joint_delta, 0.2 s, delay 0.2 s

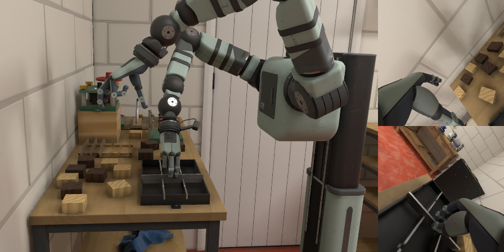R joints 117 11 46 108 8 -8 -79, 410 62 42, 2 2 -100, 2 100 2, 0, tips 13 33 105, 20 44 105, 5 45 105, -8 36 47. L joints 153 21 38 105 45 -13 -12, 540 156 253, 0 0 -100, -100 0 0, 81, tips 13 11 103, 20 -89 104, 6 -89 105, -8 -34 56. Torso joints 716. Base. Camera 489 1058 404, -12 -97 -22, -99 11 3

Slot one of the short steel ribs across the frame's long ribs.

R486495493495494509491500t502511496i498494497m500495498r500500500 L501500500501500500500500t500500500i500500500m500500500r500500500 B500500500
